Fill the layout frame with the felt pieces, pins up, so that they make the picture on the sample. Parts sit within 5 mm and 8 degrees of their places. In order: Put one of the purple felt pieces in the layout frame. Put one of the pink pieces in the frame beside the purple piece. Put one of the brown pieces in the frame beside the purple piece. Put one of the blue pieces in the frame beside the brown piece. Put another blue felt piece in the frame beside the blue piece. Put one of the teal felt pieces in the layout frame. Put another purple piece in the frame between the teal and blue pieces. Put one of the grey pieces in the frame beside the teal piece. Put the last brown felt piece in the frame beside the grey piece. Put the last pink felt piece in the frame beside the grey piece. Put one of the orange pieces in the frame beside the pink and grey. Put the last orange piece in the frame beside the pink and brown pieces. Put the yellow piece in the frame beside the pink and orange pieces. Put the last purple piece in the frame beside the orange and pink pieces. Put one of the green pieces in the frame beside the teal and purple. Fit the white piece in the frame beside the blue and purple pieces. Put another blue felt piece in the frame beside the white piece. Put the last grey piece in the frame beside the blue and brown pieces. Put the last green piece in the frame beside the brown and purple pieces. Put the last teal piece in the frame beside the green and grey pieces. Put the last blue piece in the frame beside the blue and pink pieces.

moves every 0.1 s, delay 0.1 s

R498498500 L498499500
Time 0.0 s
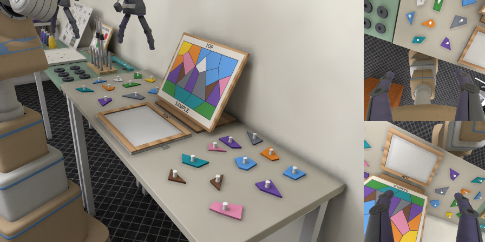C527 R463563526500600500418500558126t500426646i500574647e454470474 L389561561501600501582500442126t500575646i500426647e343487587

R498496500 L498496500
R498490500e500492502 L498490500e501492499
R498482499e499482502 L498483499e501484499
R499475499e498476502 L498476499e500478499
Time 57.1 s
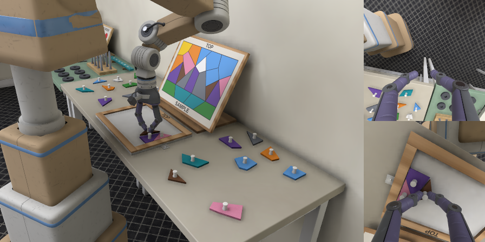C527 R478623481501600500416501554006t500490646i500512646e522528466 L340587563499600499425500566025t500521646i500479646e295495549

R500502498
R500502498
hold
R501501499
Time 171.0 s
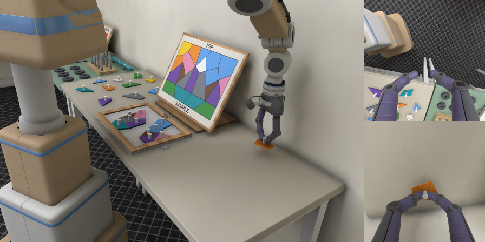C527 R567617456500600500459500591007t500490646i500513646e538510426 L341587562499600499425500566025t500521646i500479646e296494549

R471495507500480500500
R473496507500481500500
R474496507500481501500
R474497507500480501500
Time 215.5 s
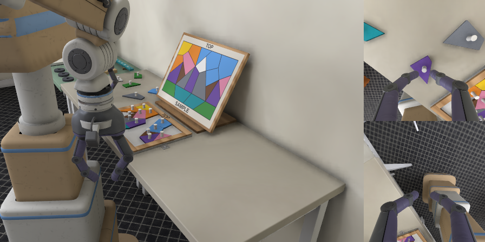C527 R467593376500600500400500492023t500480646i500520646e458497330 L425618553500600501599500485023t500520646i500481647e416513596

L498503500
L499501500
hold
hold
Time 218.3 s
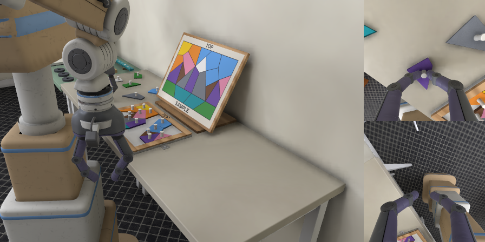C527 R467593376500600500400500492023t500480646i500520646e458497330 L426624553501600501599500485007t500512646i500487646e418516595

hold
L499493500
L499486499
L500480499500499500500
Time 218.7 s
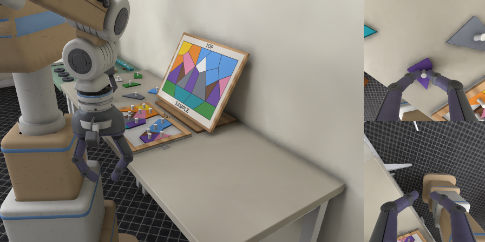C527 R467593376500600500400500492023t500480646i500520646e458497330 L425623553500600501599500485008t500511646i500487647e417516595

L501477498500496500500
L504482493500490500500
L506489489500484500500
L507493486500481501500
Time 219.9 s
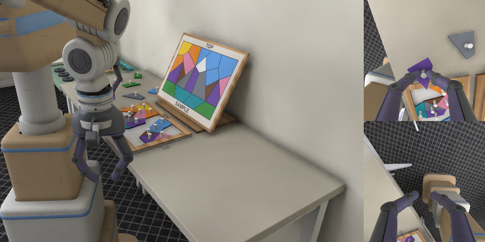C527 R467593376500600500400500492023t500480646i500520646e458496330 L434612540500600501588500547007t500511646i500487647e433517589

L506499488500481500500
L507499487500480500500
L507499487500481500500
L508499487500481500500
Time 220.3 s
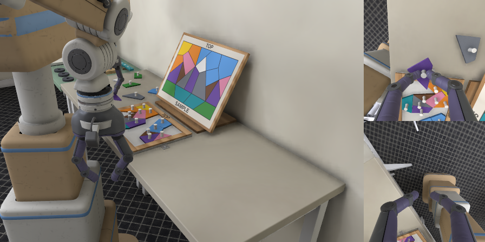C527 R467593375500600500400500492023t500480646i500520646e458497330 L438612535499600501569500573007t500511646i500487647e442519583

L508499488500480500500
L508500488500480500500
L507500488500481500500
L507499488500481500500
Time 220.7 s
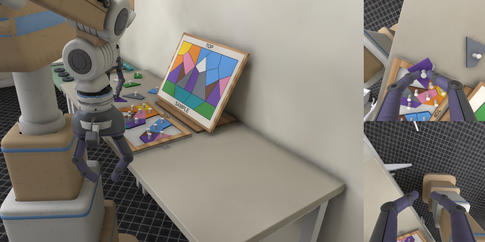C527 R467593375500600500400500492023t500480646i500520646e458497330 L442612529499600501545500589007t500511646i500487647e448521577

L507498489500481500500
L507499488500481500500e513500486
L506499487500481500500
L507500488500480500500
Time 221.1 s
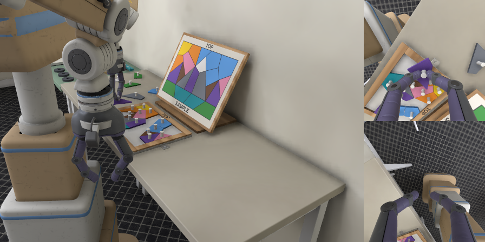C527 R467593375500600500400500492023t500480646i500520646e458497330 L445612525499600501522500598007t500511646i500487647e452522573

L507500489500481500500
L505503491500485500500
L502506493500488500500
L500507496
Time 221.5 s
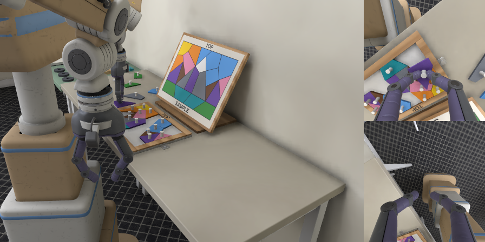C527 R467593375500600500400500492023t500480646i500520646e458497330 L448613520498600501495499600007t500511646i500487647e456523568

L500506498500498499500
L499505499
L499504500
hold
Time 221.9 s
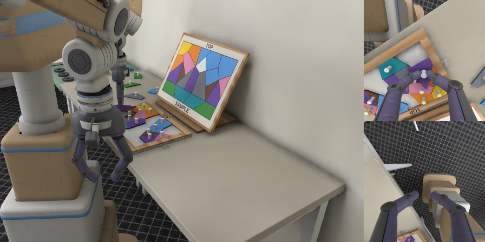C527 R467593375500600500400500492023t500480646i500520646e458497330 L449616519499600501489499599007t500511646i500487647e456526566

hold
hold
L499502500
L499504501
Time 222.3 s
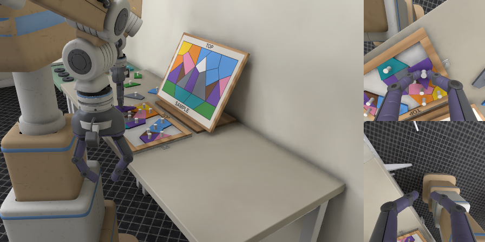C527 R467593375500600500400500492023t500480646i500520646e458497330 L449617519499600501490499599007t500511646i500487647e455526566

L499505501
L499505500
L499505500
L499503500
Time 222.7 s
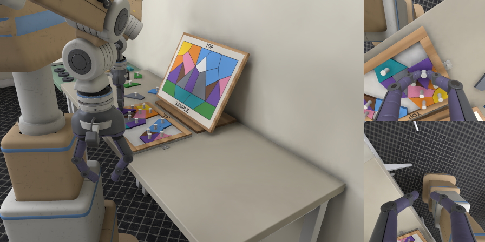C527 R467593375500600500400500492023t500480646i500520646e458497330 L449620519499600501490499599007t500511646i500487647e455527566

L499502501
L499501501
hold
hold
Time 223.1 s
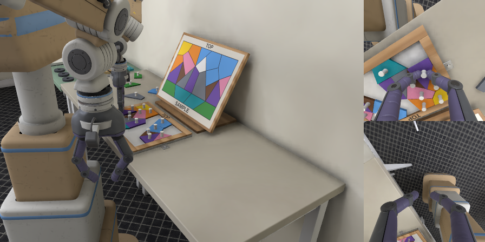C527 R467593375500600500400500492023t500480646i500520646e458497330 L449621519499600501490499599007t500511646i500487647e454528566

L499501500
L499502500
L499502500500499500500
hold
hold
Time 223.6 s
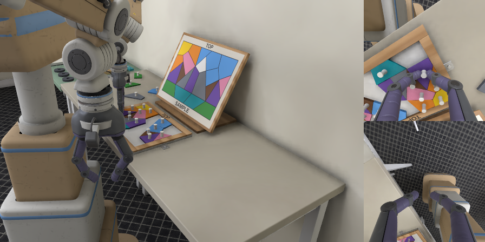C527 R467593375500600500400500492023t500480646i500520646e458497330 L449622519499600501489499599007t500511646i500487647e454529566

L499499500
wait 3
Lt500498500i500503499
Lt500501500i500501500
Lt500502500i500498500
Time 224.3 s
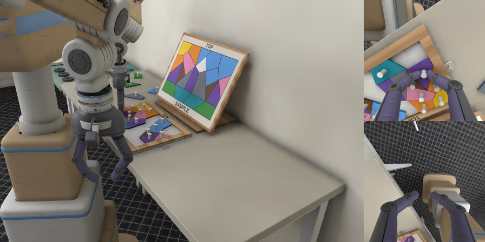C527 R467593375500600500400500492023t500480646i500520646e458497330 L449622519499600501489499599008t500512647i500487647e454529566

Lt500504500i500496500
Lt500508500i500492500
Lt500506500i500494500
L499500501i500497500
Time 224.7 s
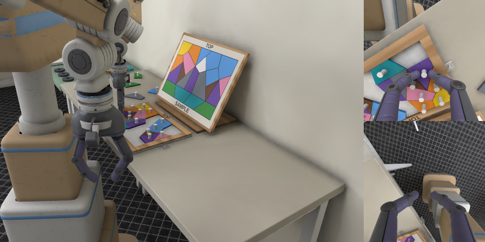C527 R467593375500600500400500492023t500480646i500520646e458497330 L449622519499600501489499599020t500518647i500482647e454529566

hold
hold
hold
L499492500
L499485500
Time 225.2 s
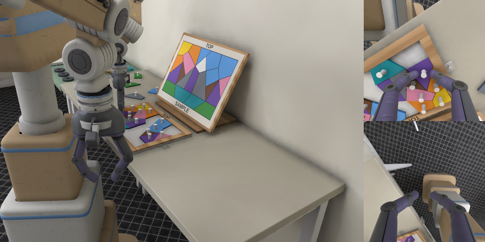C527 R467593375500600500400500492023t500480646i500520646e458497330 L449622519499600501489499599023t500520647i500480647e454529566

L499480503
L499479508
L499482523e492480522
L499486538
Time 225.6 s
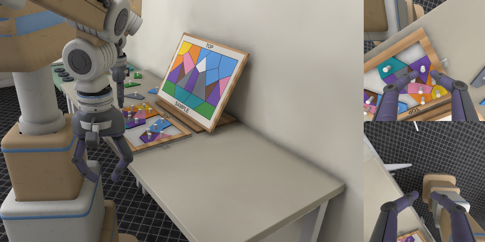C527 R467593375500600500400500492023t500480646i500520646e458497330 L449615520499600500489499599023t500520647i500480647e455525568

L497491548
L494494553500499500500
L494495555
L495496555
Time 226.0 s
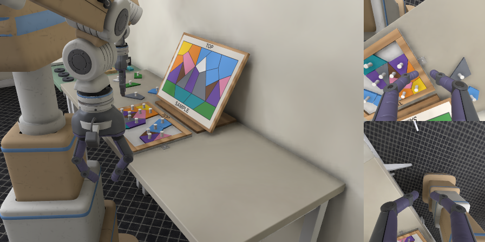C527 R467593376500600500400500492023t500480646i500520646e458496329 L447611541499600500488499599023t500520647i500480647e435514589

L496497556
L496497557
L496498556500500500500
L497500556
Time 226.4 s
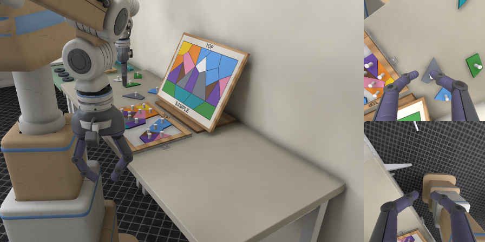C527 R467593376500600500400500492023t500480646i500520646e458496330 L446610562499600500488500599023t500520647i500480647e419508596

L497501554500500499500
L496501553
L497502550
L499504544501499500500
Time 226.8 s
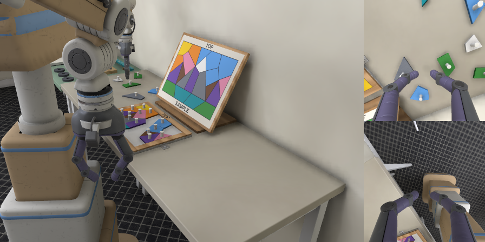C527 R467593376500600500400500492023t500480646i500520646e458496330 L445611586499600499487500599023t500520647i500480647e407504599

L499507534
L499509523
L499511512
L499512502
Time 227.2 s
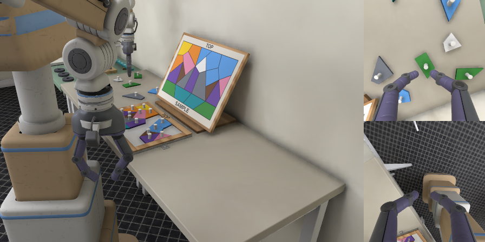C527 R467593376500600500400500492023t500480646i500520646e458496330 L444614601499600500487500599023t500520647i500480647e407504599

L498510499
L498507499
L499505498
L499503498
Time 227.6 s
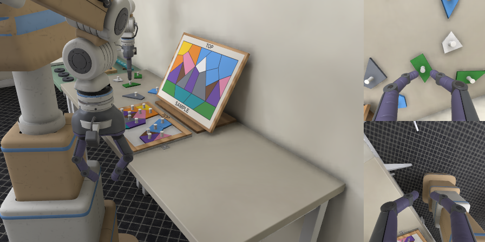C527 R467593376500600500400500492023t500480646i500520646e458496330 L444619602499600500487500599023t500520647i500480647e410507598

L499501499
hold
hold
hold
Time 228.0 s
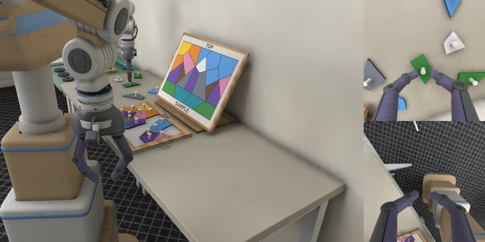C527 R467593376500600500400500492023t500480646i500520646e458496330 L444620602499600500487500599023t500520647i500480647e410507598

hold
hold
L500498499
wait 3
L499501498
L499504498
L499505498
L499505498
